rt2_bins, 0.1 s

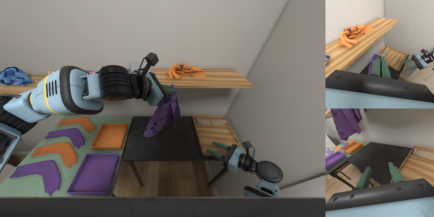R 389 -252 164, 67 65 -34, 69 -72 -1, 50. L 464 -33 454, 55 -72 -43, -84 -47 -29, 2. Base. Head 0 42. Camera 110 0 680, 74 0 -67, 0 -100 0

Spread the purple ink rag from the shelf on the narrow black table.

0 128 128 128 128 128 128 140 127 133 129 132 128 131 247 128 128 128 128 128
